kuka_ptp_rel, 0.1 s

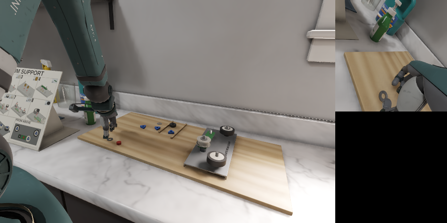R joints -37 29 123 -9 0, 460 318 32, 0 0 -100, 80 60 0, 21, tips 17 22 106, 17 72 107, 6 43 74. Torso joints 689. Base. Camera 83 -232 362, 76 55 -34, 59 -80 3

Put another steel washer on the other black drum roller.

PTP_REL {A1 0.15, A2 0.28, A3 -0.04, A4 -0.23, A5 -0.12}
GRIP(21.4)
